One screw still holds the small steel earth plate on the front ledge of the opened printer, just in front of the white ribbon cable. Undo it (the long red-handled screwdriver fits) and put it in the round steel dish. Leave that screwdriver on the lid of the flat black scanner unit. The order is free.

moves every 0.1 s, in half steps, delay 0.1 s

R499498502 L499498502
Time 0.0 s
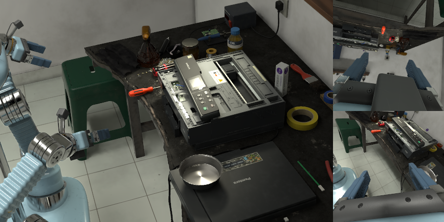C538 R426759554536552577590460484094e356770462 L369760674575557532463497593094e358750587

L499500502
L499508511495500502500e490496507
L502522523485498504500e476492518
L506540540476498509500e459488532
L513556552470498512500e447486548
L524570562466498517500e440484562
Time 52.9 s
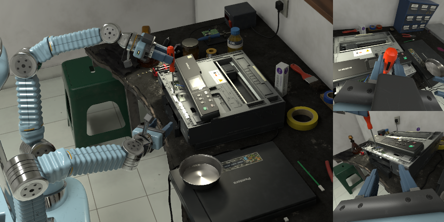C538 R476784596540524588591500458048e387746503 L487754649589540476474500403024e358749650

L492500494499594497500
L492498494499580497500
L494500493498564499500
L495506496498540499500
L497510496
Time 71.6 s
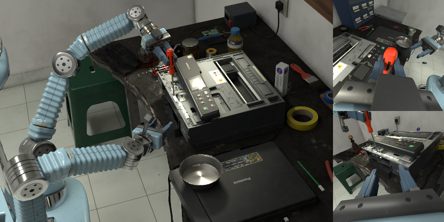C538 R476783596540524588591500458048e388746503 L485757648553537424418501443024e384764667

L504508500502418505500
L504508502502408505500
L501508503502414505500
L498508504500426504500
L497508505498440504500
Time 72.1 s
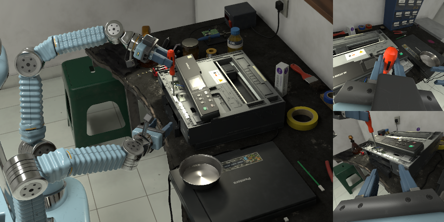C538 R476784596540524588591500458048e387746504 L487757648588538472469501405024e358749650

L496508505498448504500
L497508505497452505500
L498508504497452505500
L498508504496452505500
L496508503496452503500
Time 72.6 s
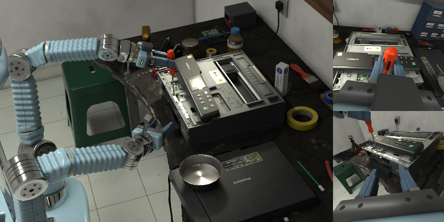C538 R476784596540524588591500458048e388746503 L487757649592538513514502401024e354747644

L496510505496448503500
L496510505495440502500
L497510505495432502500
L498510504495428502500
L498508504496428500500
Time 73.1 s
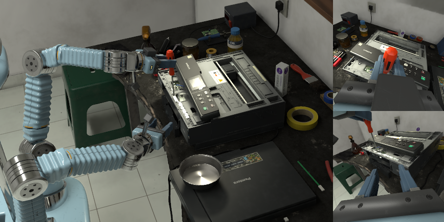C538 R476784596541524588591500458048e388746503 L486757650576538554557501418024e372752653

L496508503496428498500
L497510501498440499500
L499508502498454499500
L500496504497474501500e536512455
L502482505496492500500
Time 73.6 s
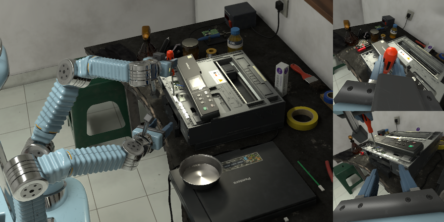C538 R476784596541524588591500458048e388746503 L485757650538537585591501458024e400760643

L501478503498532499500
L498482499498572499500
L499488497500596500500
L503492495497600501500
L503494493499590502500
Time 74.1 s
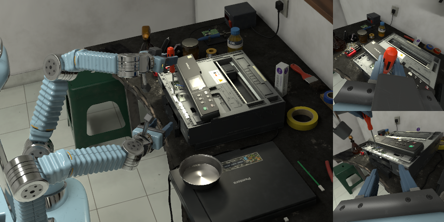C538 R476783596540524588591500458048e388747503 L487754651564539566571501430024e382754650

L501492494498580499500
L500490496498570499500
L500490496499560497500
L500492496499556497500
L497494496499554497500
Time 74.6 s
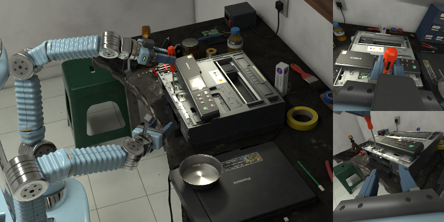C538 R476784596540524588591500458048e388747503 L488754649591540512514500401024e356748647

L496494498501554498500
L495498496500558500500
L495502496500576500500
L493504497499594497500
L492502498497596496500
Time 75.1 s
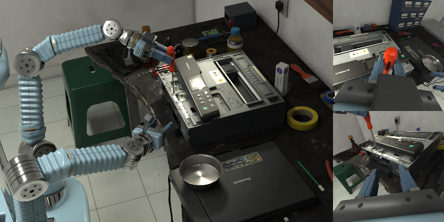C538 R476783596541524588591500458048e388747503 L487754648585540467464500407024e361750652

L494498495499582497500
L494498493500568500500
L496504494500546500500
L496512498
hold
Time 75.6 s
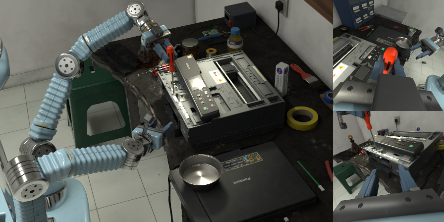C538 R477784596541524588591500458048e388747503 L486755648548539422415500447024e391767667

hold
hold
hold
L499498497
hold
L499500497
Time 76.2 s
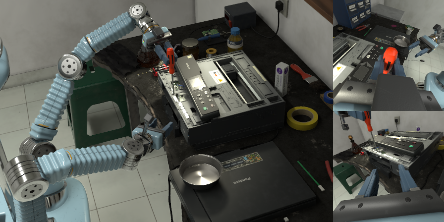C538 R476784596541524588591500458048e388747503 L486756648547539421414500449024e391768667

L499502497
L499504497
L498502499
L498500499
hold
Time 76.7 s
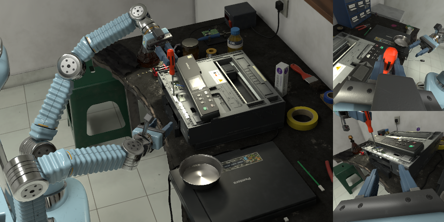C538 R476784596540524588591500458048e388747503 L486757648547539421414500449024e391768668

hold
L498504499500490500500
L497508501500478500500e439462489
L500508500500456500500
L502508501501436503500
L504508500502418505500
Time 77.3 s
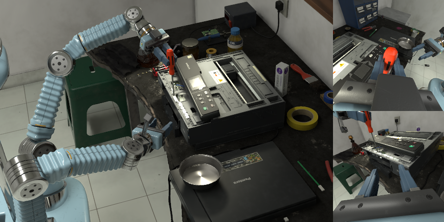C538 R476783596540524588591500458048e388747503 L486757648559537428422501437024e380761665

L504508502501408507500
L501508503501412507500
L498508504500426504500
L497508505498438504500
L497508505498446504500
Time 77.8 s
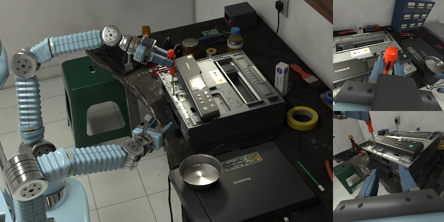C538 R476784596540524588591500458048e388747504 L487757648591538483481501402024e356748648

L498508504497450505500
L498508504497452505500
L498508504496454505500
L496508503496454505500
L496510503496450505500
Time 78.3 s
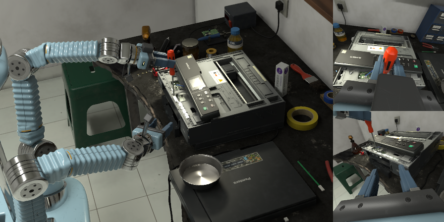C538 R476784596541524588591500458048e388747503 L487757649590537522523502403024e356748645

L496510503495442502500e599530553
L496510505495434502500
L496510505494428499500
L496508503496426500500
L497508501497428501500
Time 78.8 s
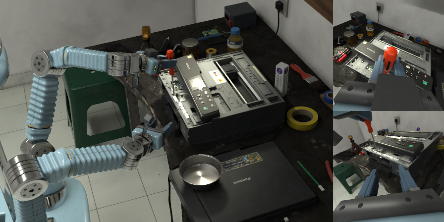C538 R476784596541524588591500458048e388747503 L486757650569538562566501425024e379754653

L499510502497438501500
L497508501498454499500e571522443
L498496504496474498500e534508456
L500482504496492500500
L501478503498528499500e451476519
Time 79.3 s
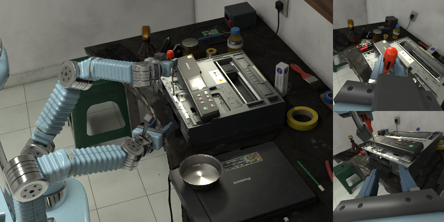C538 R476784596541524588591500458048e388747503 L486757650535538586592501462024e401760640

L501482498501564498500
L498490499498586499500
L500494496497592501500
L501492494497586501500
L501492494500580500500
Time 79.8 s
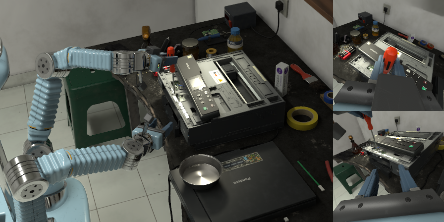C538 R476783596540524588591500458048e388747503 L487754650571539558563500423024e376752650

L501492494500570500500
L500492496498562499500
L497492496498556499500
L497492496499554497500
L497494496499554497500
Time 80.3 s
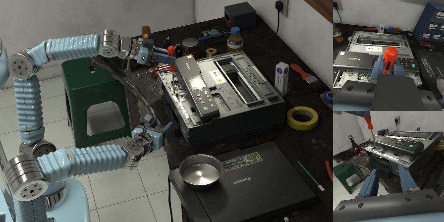C538 R476784596540524588591500458048e388747503 L487754649591540509510500400024e356748647

L497496496501558498500
L497500496501564498500
L495500496499578497500
L494502495498594499500
L493500497499594497500
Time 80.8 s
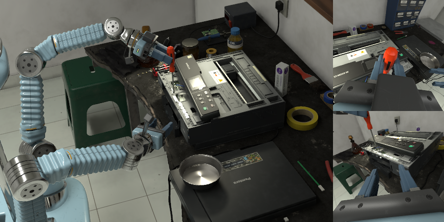C538 R476783596541524588591500458048e388747503 L487754648583540462458500409024e362751653

L493500497499580497500
L494500495500560500500
L496508494499534502500
L497508496
L496502498500502500500
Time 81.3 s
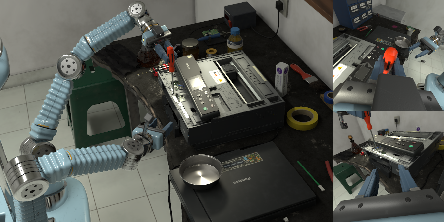C538 R477784596541524588591500458048e388747503 L486755648547539421414500449024e392767666

hold
hold
hold
L498500499
L498504499
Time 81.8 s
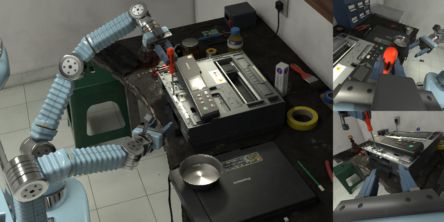C538 R476784596541524588591500458048e388747503 L486756648546539420414500450024e392768666

L498504499
L498504499
L498502499
hold
hold
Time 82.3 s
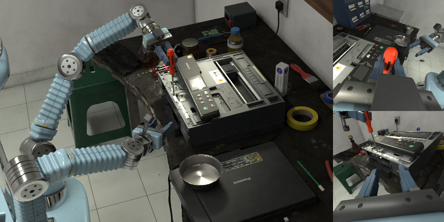C538 R476784596540524588591500458048e388747503 L486757648547538420414500449024e391767667

L498504499500490500500
L498508499500476500500
L500508500502454501500
L503508499502436505500
L504508500502418505500
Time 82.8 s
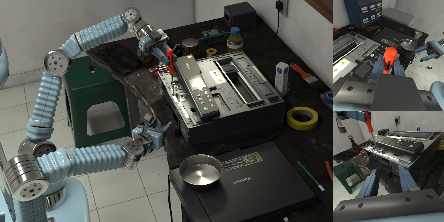C538 R476784596540524588591500458048e388747503 L486757648563537432426501432024e380761665

L502508501502410505500
L501508503502414505500
L498508504500426504500
L498508504498440504500
L496508503498448504500
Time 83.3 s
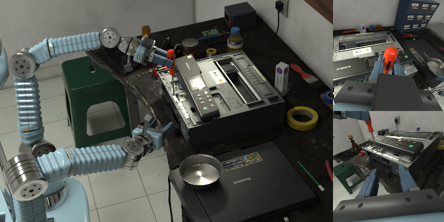C538 R476784596540524588591500458048e388747503 L487757648592538487485501401024e356749648

L498508504497452505500
L498508504496454505500
L498508504496454505500
L496508503496452505500
L496508503496444505500
